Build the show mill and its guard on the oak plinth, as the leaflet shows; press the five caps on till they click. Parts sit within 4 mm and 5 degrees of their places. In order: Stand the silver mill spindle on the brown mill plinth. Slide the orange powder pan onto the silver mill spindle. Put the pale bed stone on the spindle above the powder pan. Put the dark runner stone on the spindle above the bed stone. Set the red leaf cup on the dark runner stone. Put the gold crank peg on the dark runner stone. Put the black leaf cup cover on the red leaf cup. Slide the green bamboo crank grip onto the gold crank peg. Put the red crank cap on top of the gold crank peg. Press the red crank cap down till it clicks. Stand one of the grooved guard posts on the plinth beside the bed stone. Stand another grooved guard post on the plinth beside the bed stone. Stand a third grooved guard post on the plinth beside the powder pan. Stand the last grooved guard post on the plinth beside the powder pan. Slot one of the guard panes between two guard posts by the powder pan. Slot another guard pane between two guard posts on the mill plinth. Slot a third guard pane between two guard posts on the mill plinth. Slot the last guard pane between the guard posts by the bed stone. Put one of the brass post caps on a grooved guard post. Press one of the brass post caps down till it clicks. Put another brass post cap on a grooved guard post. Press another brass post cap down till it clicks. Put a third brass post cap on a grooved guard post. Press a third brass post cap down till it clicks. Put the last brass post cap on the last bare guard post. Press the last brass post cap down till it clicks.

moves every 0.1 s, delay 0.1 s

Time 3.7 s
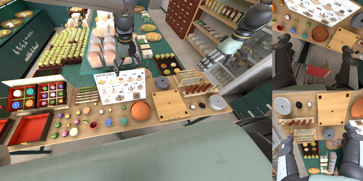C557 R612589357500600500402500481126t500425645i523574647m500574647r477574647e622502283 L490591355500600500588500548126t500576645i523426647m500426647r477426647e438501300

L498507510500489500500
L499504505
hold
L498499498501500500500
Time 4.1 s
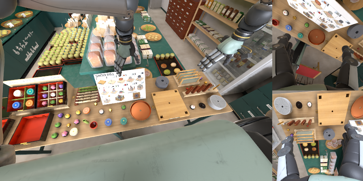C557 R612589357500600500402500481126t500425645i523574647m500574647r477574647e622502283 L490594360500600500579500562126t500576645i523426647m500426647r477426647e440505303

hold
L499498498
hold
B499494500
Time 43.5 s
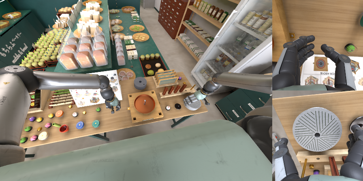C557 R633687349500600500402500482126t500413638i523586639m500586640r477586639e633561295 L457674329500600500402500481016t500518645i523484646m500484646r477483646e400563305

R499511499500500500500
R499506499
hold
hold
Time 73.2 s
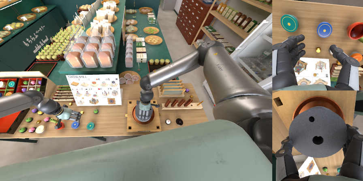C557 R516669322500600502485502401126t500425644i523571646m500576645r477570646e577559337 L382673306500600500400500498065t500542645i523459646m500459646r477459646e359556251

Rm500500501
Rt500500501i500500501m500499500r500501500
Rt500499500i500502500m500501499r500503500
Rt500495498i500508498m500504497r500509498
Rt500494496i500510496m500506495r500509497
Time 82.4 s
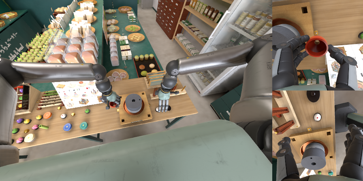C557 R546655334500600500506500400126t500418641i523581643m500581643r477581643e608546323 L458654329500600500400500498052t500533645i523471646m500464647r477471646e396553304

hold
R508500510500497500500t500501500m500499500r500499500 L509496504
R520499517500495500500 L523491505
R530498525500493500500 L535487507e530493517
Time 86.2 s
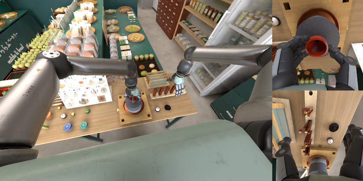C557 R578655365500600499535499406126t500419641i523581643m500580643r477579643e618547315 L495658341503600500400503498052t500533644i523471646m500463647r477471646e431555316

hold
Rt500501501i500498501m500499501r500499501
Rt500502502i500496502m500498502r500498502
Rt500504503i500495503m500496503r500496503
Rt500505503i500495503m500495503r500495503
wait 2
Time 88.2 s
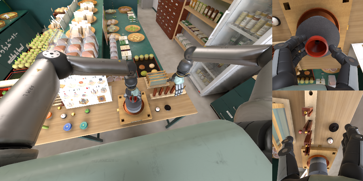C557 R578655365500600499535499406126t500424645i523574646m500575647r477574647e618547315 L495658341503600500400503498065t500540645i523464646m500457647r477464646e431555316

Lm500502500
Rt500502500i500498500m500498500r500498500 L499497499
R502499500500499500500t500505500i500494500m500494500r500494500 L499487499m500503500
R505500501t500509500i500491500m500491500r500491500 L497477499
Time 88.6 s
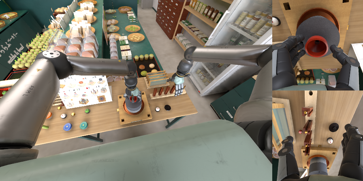C557 R578655365500600499535499406126t500425645i523574646m500574647r477574647e618547315 L495658341503600500400503498068t500543645i523459646m500456647r477459646e431555316

R507501503500499499500t500510500i500490500m500490500r500490500 L490475498
R509501503500499499500t500510500i500490500m500490500r500490500 L481481498
R509501504499498500500t500508500i500489500m500489500r500489500 L468491498500500501500e477489495
R511502505t500507500i500489500m500489500r500489500 L456500497
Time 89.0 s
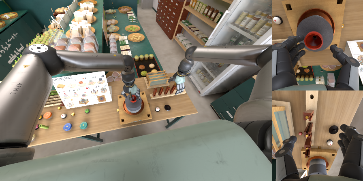C557 R581656367501600499537499407110t500435646i523562647m500562647r477562647e617547315 L491649341503600501400503498067t500543645i523459646m500458647r477459646e425550315

R512502506499498499500t500506499i500488500m500489500r500489500 L450503498
R515502507499498499500t500506499i500488500m500489500r500489500 L446504497
R515503507499498499500t500507499i500488500m500489500r500489500 L448507497499500501500
R515503506499498499500t500508500i500488500m500489500r500489500e496508504 L452509497e470500486
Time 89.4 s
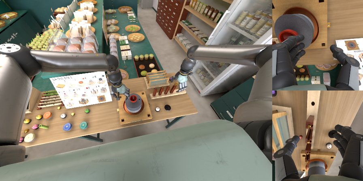C557 R587657370501600497540497408090t500442645i523549647m500550647r477550647e617547316 L470649340502600501400502498067t500543645i523459646m500458647r477459646e408548310

R516504506499498499500t500509500i500488500m500489500r500489500e496510504 L457509498500500501500
R516504506499498499500t500510500i500488500m500488500r500488500e494507505 L463507498
R516503506499498499500t500510500i500488500m500488500r500488500e493502507 L469505498
R515503506499498499500t500510500i500488500m500488500r500488500 L475504498
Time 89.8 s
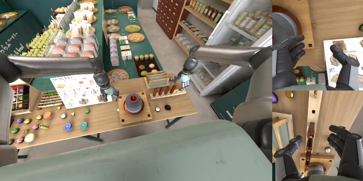C557 R594659374502600495542495410069t500451645i523536647m500537647r477537647e616550317 L451654340501600500400501498067t500543645i523459646m500458647r477459646e396548303

R514503506499498499500t500510500i500489500m500488500r500488500 L481503498
R514504505499498499500t500511500i500495500m500494500r500494500 L487502498500500501500
R513504505499498499500t500511500i500496500m500494500r500494500 L494500499
R513504505t500512500
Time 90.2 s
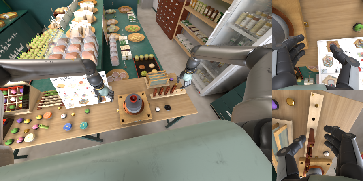C557 R602661377504600493545492411045t500461645i523523647m500524647r477524647e614551319 L443655340500600500400500499067t500543645i523459646m500458647r477459646e391548300

R512503505499498500500t500512500i500498500e492511506
R511503504t500505499i500496499m500496499r500496499
R510502503500499499500t500517494i500490497m500490497r500490497
R509502503500499499500t500502500i500499500m500500499r500500499
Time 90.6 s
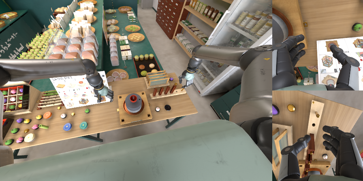C557 R607663379504600492547491412030t500473645i523521647m500521647r477521647e612554320 L443655340500600500400500499067t500543645i523459646m500458647r477459646e391548300

R509502503499498499500t500504499i500499500m500500499r500500499
R508502502t500498502i500505501m500505501r500505501
R507501502m500503501
R507501501500499500500t500499501
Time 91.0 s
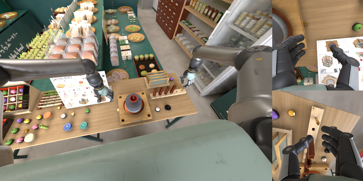C557 R611665381505599491549489414023t500478644i523518646m500519646r477519646e609556322 L443655340500600500400500499067t500543645i523459646m500458647r477459646e391548300

R506501501
R505501501499499499500
R504500501
R504500501
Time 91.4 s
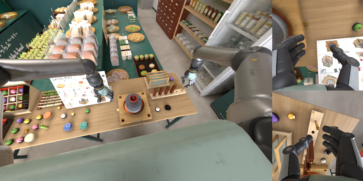C557 R614666382506599490550488414025t500477645i523521646m500520646r477520646e607557324 L443655340500600500400500499067t500543645i523459646m500458647r477459646e391548300

R503500500
R502500499500499500500
R502500499
R501499499
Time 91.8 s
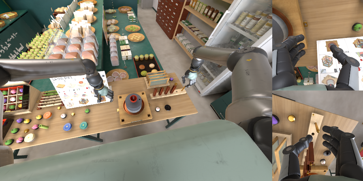C557 R616667383506599489551488415025t500477645i523521646m500520646r477520646e605558325 L443655340500600500400500499067t500543645i523459646m500458647r477459646e391548300

R500498499
hold
hold
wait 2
R499498497
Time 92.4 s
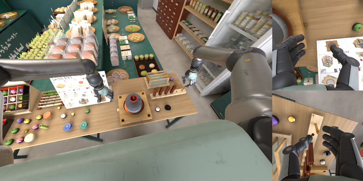C557 R617667383506599490551488415025t500477645i523521646m500520646r477520646e605559325 L443655340500600500400500499067t500543645i523459646m500458647r477459646e391548300

hold
R499498497
hold
hold
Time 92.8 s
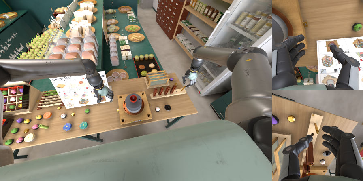C557 R617667383506599490551488415025t500477645i523521646m500520646r477520646e605558325 L443655340500600500400500499067t500543645i523459646m500458647r477459646e391548300

hold
R500506497
R501514495
R501517495
R500516497t500501500i500499500m500499500r500499500
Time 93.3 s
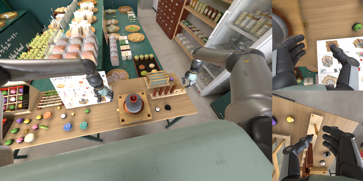C557 R617670383506599490551488415025t500477645i523521646m500520646r477520646e605560325 L443655340500600500400500499067t500543645i523459646m500458647r477459646e391548300

R498514498t500504500i500496500m500495500r500496500
R498510498
R499505498t500504500i500496500r500496500
Rt500504500i500496500m500495500r500496500
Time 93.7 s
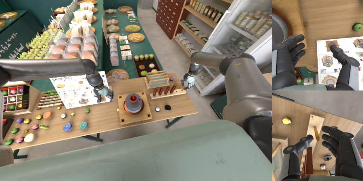C557 R617676382506599489551488415020t500480645i523518646m500517646r477518646e602565325 L443655340500600500400500499067t500543645i523459646m500458647r477459646e391548300

Rt500504500i500496500m500495500r500496500
Rt500504500i500496500r500496500
Rt500504500i500496500m500495500r500496500
Rt500504500i500496500m500495500r500496500
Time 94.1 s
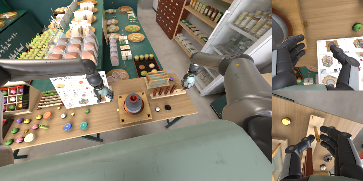C557 R617677382506599490551488415011t500484645i523514646m500512646r477514646e602565326 L443655340500600500400500499067t500543645i523459646m500458647r477459646e391548300

Rt500504500i500496500m500495500r500496500
Rt500499500i500496500m500500499r500496500
Ri500496500m500500499r500496500
Ri500496500r500496500
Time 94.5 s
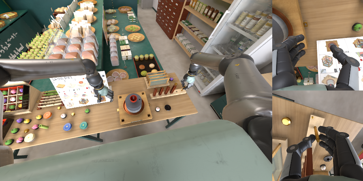C557 R617677382506599490551488415007t500486645i523510646m500510647r477509646e602565326 L443655340500600500400500499067t500543645i523459646m500458647r477459646e391548300

Ri500496500r500496500
Rt500502499i500501500r500501500
Rt500506498i500499499m500497499r500499499
Rt500508498i500499499m500496499r500499499
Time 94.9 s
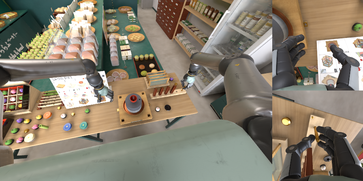C557 R617677382506599490551488415009t500484645i523506646m500511646r477506646e602565326 L443655340500600500400500499067t500543645i523459646m500458647r477459646e391548300

Rt500507498
Rm500495498
Ri500499500m500494498r500499500
Rm500493498
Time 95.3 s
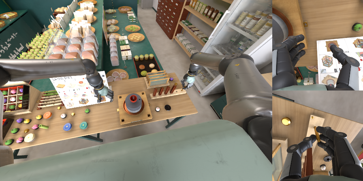C557 R617677382506599490551488415006t500488644i523506646m500511647r477505646e602565326 L443655340500600500400500499067t500543645i523459646m500458647r477459646e391548300

Ri500499500r500499500
R499489498
R499477498
R496468496
R491464492
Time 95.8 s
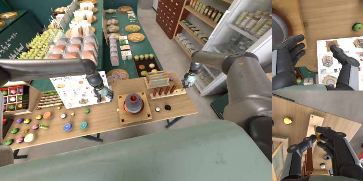C557 R617673382506599490551488415005t500488644i523505646m500511647r477504646e604562325 L443655340500600500400500499067t500543645i523459646m500458647r477459646e391548300

R481467486i500499500m500493497r500499500
R469473479
R461480474
R456484474
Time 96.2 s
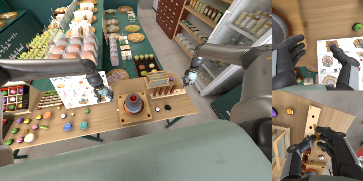C557 R609659377506599490551488415005t500488644i523504646m500511647r477504646e613552319 L443655340500600500400500499067t500543645i523459646m500458647r477459646e391548300

R453487476
R452487478
R452487480
R451487483e487491511
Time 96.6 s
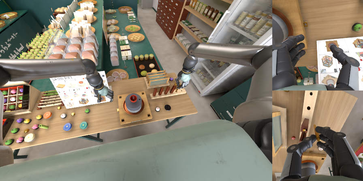C557 R590654367507599490551488415005t500488644i523504645m500511647r477503645e617549316 L443655340500600500400500499067t500543645i523459646m500458647r477459646e391548300

R451487484e481487515
R450486484e479487516
R451487484e475487517
R451489485500500500500e474490517
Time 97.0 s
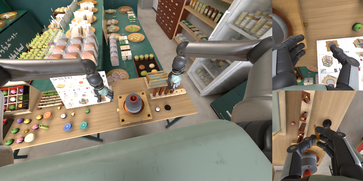C557 R568649360507599490551488415005t500488644i523504645m500511647r477503645e611545321 L443655340500600500400500499067t500543645i523459646m500458647r477459646e391548300

R450488485e472493517
R450488485e465489518
R451489485e462487517
R451490485e464492515
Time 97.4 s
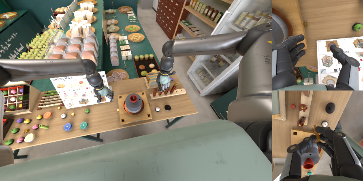C557 R547644354507599490551488415005t500488644i523504645m500511647r477503645e599540328 L443655340500600500400500499067t500543645i523459646m500458647r477459646e391548300

R451490485e463496514
R453491485e459491512
R457493487500500500500e460490510
R462495488e465494507
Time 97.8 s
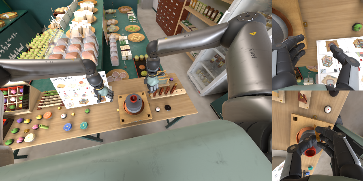C557 R526640348507599490551487415005t500488644i523504645m500511647r477503645e583536334 L443655340500600500400500499067t500543645i523459646m500458647r477459646e391548300

R470498490t500504499m500492497
R476499492
R482500494
R489501495
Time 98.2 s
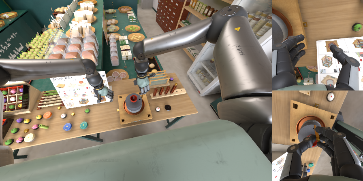C557 R511638344507599490551487415005t500488644i523504645m500510647r477503645e571534336 L443655340500600500400500499067t500543645i523459646m500458647r477459646e392548300

R494500497
hold
hold
hold
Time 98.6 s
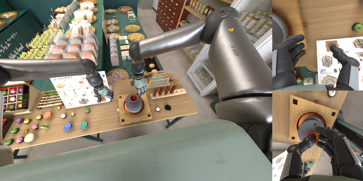C557 R508639343507599489551487415005t500488645i523504645m500510647r477503645e567534337 L443655340500600500400500499067t500543645i523459646m500458647r477459646e392548300

hold
hold
R502500500
hold
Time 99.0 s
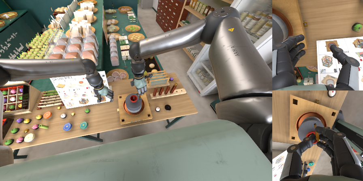C557 R508639343507599489551487415005t500488645i523504645m500510647r477503645e567535337 L443655340500600500400500499067t500543645i523459646m500458647r477459646e391548300

hold
hold
R500500499
R500502498
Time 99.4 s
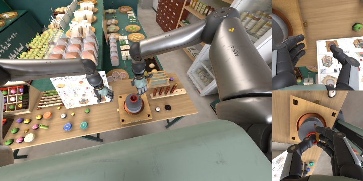C557 R508639343507599489551487415005t500488645i523504645m500510647r477503645e568535337 L443655340500600500400500499067t500543645i523459646m500458647r477459646e391548300

R500504498
R500504498
R500504498
R500504498
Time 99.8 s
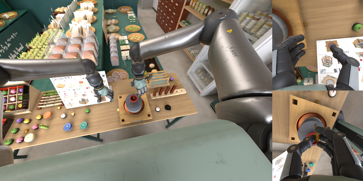C557 R508641343507599490551487415005t500488645i523504645m500510647r477503645e567536337 L443655340500600500400500499067t500543645i523459646m500458647r477459646e392548300

R501503498
R501503499
R501504499
R501504499
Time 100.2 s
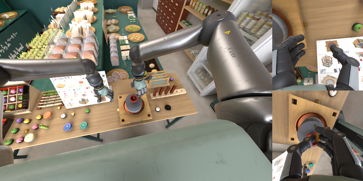C557 R508643343507599489551487415005t500488645i523504645m500510647r477503645e567537337 L443655340500600500400500499067t500543645i523459646m500458647r477459646e392548300

R501504499
R501505499
R501505498
R501505498m500491497
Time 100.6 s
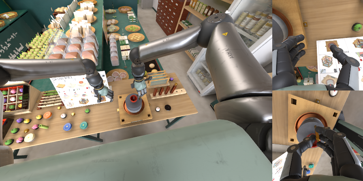C557 R508645343507599490551487415005t500488645i523504645m500510647r477503645e567538338 L443655340500600500400500499067t500543645i523459646m500458647r477459646e392548300

R501505498
R501505499
R501504499
R500503499
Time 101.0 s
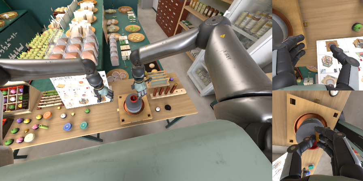C557 R508648343507599489551487415005t500488645i523504645m500510647r477503645e566540338 L443655340500600500400500499067t500543645i523459646m500458647r477459646e391548300

R500503499
hold
R501500498
hold
